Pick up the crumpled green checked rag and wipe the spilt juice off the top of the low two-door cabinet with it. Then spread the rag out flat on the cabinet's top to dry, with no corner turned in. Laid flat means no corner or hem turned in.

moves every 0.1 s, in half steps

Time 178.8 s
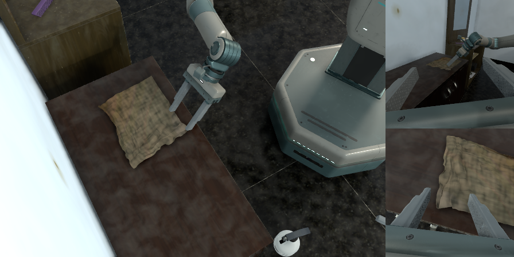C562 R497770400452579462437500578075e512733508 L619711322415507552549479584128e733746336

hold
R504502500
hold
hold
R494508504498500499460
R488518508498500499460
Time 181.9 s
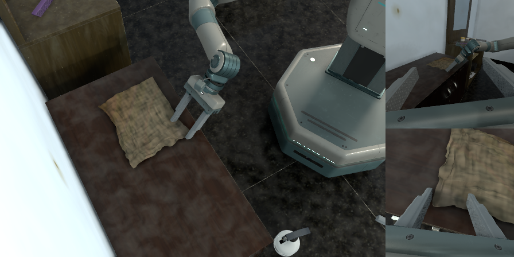C562 R497780397452579462438500578080e514739506 L619711322415507552549479584128e733746336

R469406522500490500521
R450400537500482500500
R434402548500476500518
R426408553500474500500
R427414554498474499509
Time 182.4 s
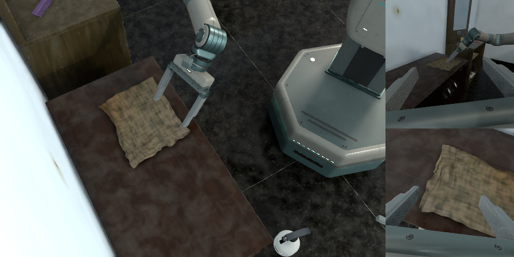C562 R488762404456579456429499570120e511724517 L619711322415507552549479584128e733747336

R440430544498478499500
R453446534498484499500
R474466520
R487482510500496500500
hold
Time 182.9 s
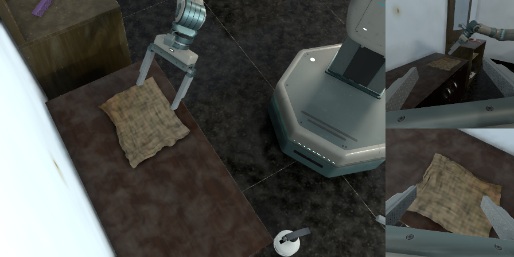C562 R479752411462579451422501562128e511715527 L619711322415507552549479584128e733747336

hold
hold
R492502503500508500491
R484506506501516498472
R470512509502528496500
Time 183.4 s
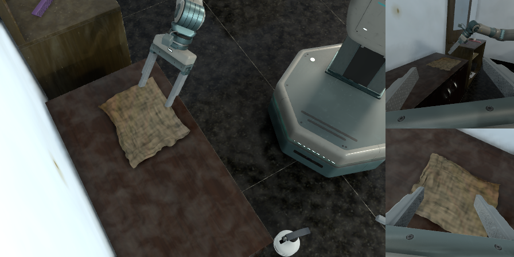C562 R477753411460579453425501566100e511715526 L619711322415507552549479584128e733747336

R460516512500536494481
R455520514500542494500
R450522516500546494480
R449522518500546494500
R449522518500548494480
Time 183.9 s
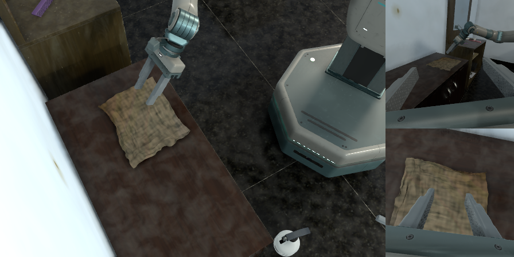C562 R467757414453581467447504585047e510720520 L619711322415507552549479584128e733746336

R449522518500548494500
R451522518501548492481
R452522517501548492500
R451522518503546493485
R452522517502546494500
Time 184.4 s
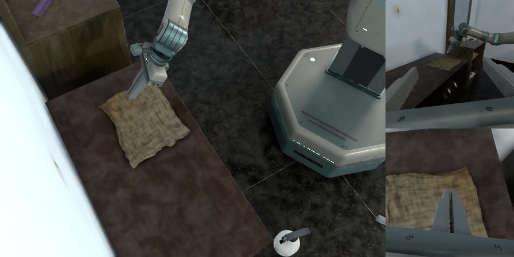C562 R457762417449585484477505597003e509724510 L619711322415507552549479584128e733746336

R454522517502548494500
R454522517500548494500
R454522517500548494500
R454522517500548494500
R454522517500548494500
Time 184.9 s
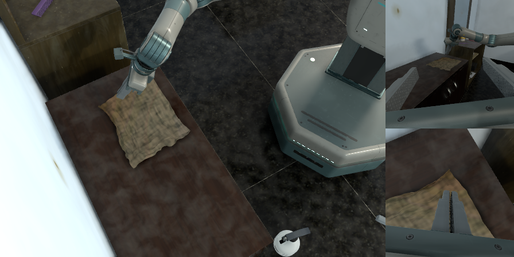C562 R447768421451587501511505599003e509727499 L619711322415507552549479584128e733746336

R454520517500548494500
R456522516500546494500
R458524517502546494500e500488433
R461530516502542494500e498480436
R470540514502532496500e501490451
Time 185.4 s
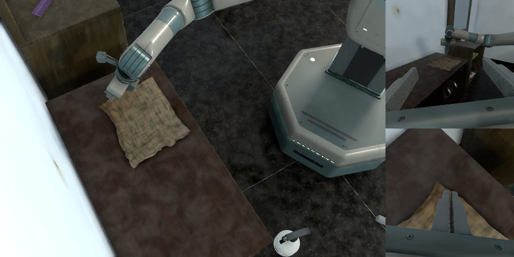C562 R438773424459590517542502591003e509727486 L619711322415507552549479584128e733747336

R482550507501520498500e506504466
R491554505500510500500
R497550503
R500534500
R501516498500500500512
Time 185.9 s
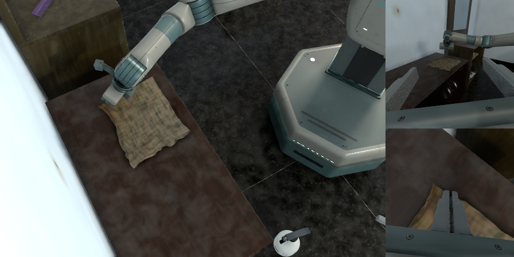C562 R436783424461590519548502588003e510728482 L619711322415507552549479584128e733746336

R500504496
R497502492503500499519
R494502489
R493502486503500499511
R494502484
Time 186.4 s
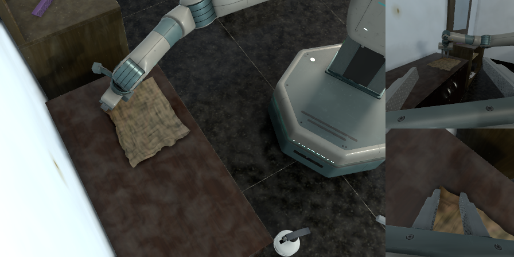C562 R435783423461590521548500588038e511728478 L619711322415507552549479584128e733746336

R494502484500500500511
R494502484
R492502484500500500512
R492504484
R494504484501498498500
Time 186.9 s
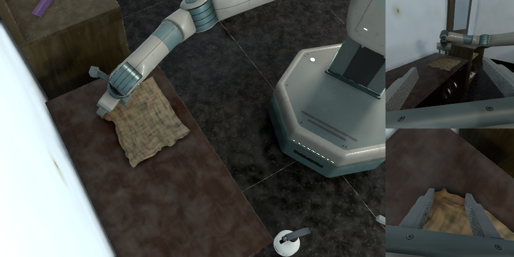C562 R434783419461590521548500588060e511727473 L619711322415507552549479584128e733746336

R496504490
R499500493
R502486496
R506472496500500500490
R522464490499500502490
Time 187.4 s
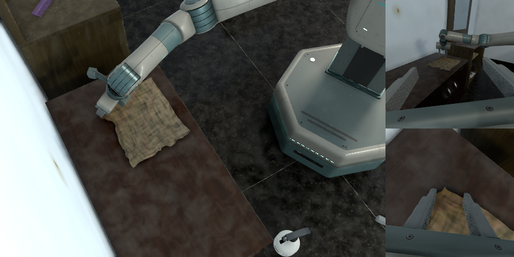C562 R434781418462590521547499588050e511726471 L619711322415507552549479584128e733746336

R537468483497500501460e493486512
R551482476497500501460
R557492474497500501474
R554506475497500501500
R546516478
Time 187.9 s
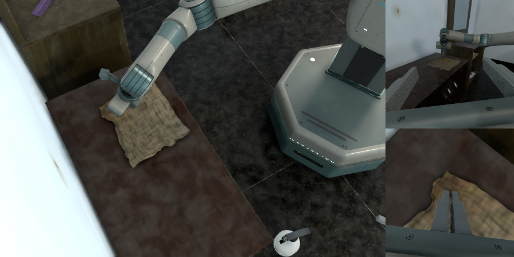C562 R442778413460590520547501588005e511725474 L619711322415507552549479584128e733746336

R530528486
R516530494
R507522499
R503512499500500500511
R500502496
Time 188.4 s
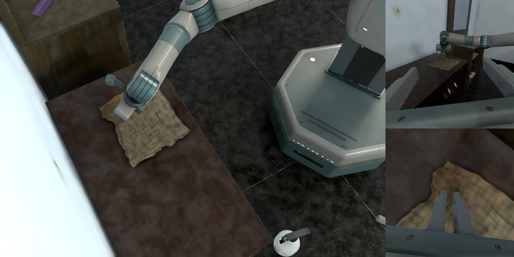C562 R446783412460590520547502588015e511728474 L619711322415507552549479584128e733746336

R495502491501500498514
R494502489
R493502486501500498511
R491502485
R492502484500500500511
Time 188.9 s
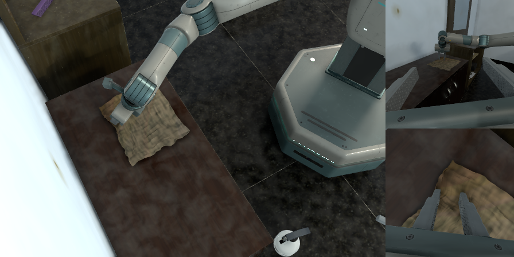C562 R444783409461590520547501588048e512727470 L619711322415507552549479584128e733746336

R491502485500500500500
R493502486502500501512
R491502485
R493504486
R494504489501500498500
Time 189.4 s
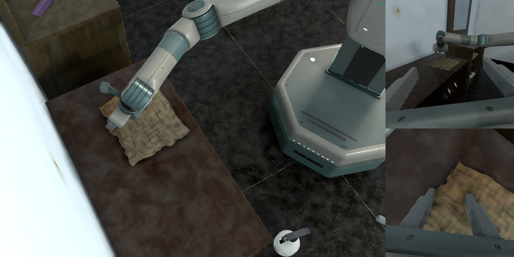C562 R443783406461590521548500588060e513726465 L619711322415507552549479584128e733746336

R496500494
R499482497
R502458501500498500508
R514426504501488503500e484470528
R530404506500478504511e475460555
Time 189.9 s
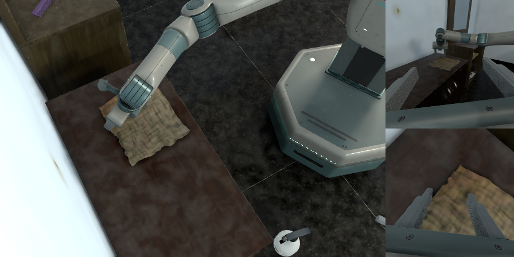C562 R443776405461590520545500589079e512723465 L619711322415507552549479584128e733746336

R548402509500466506500
R561408510500460506511
R567416511501454507500
R571418512501452507511
R571418512501452507500
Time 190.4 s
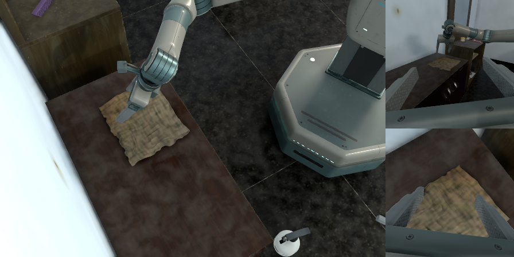C562 R455758407451587508517501598101e507718482 L619711322415507552549479584128e733746336

R571418512501452507512
R572418510501450507500
R572418509501450507510
R572420509500452506500
R569424507500456506505
